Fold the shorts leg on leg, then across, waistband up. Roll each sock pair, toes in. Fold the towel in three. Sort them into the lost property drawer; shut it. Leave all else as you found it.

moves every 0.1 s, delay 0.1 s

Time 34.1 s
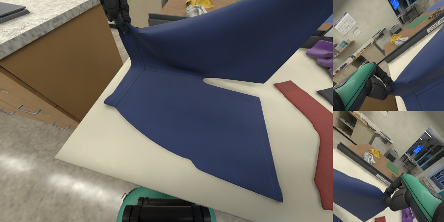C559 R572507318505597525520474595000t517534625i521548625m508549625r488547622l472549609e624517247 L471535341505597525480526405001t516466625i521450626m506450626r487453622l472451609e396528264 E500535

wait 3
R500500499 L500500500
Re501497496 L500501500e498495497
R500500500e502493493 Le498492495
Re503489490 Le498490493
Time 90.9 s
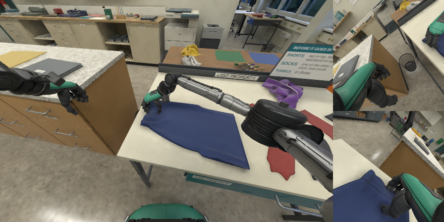C548 R481610349500600500401500513044t515516624i521574625m504575625r487573622l472575609e567558292 L413580326500600499502499400058t515489624i521417626m504417625r487416622l473414609e376535226 E500535

R504504499i500495500m500495500r500494500l500495500
R505504499t500505500i500494500m500495500r500494499l500495500
Ri500494500m500496500r500494499l500495500
R504504500t501505500i500494499m500496500r500494500l500495500
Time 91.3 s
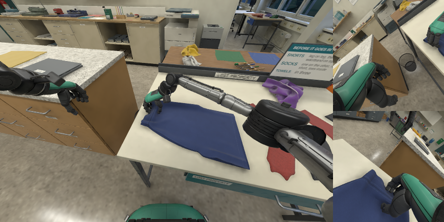C548 R483610349500600500401500513033t515520624i521568626m504569625r487566622l472568609e568558292 L413580326500600499502499400058t515489624i521417626m504417625r487416622l473414609e376535225 E500535

R504504499i500494499m500496500r500495500l501495500
R505504499t500505501i500494500m500496501r500495500l501495500
R504504499t500504500m500496500r500494500l500495500
R504505499t500505500i500495500m500496500r500494500l500495500
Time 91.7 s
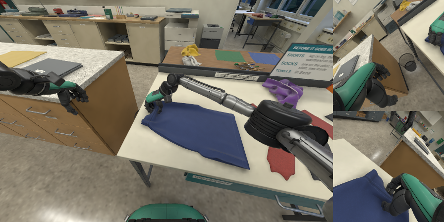C548 R484610349500600501401500513024t515524625i521563626m504564625r487560622l473562609e569558291 L413580326500600499502499400058t515489624i521417626m504417625r487416622l473414609e376535225 E500535

R505505500t500506500i500493500m500495500r500494499l500495500
R505504500t501506500r500493499l500495500
R505505499t501507500i500492499m500495500l500495500
R505505499t500508500i500497499m500495500r500494500l500495500
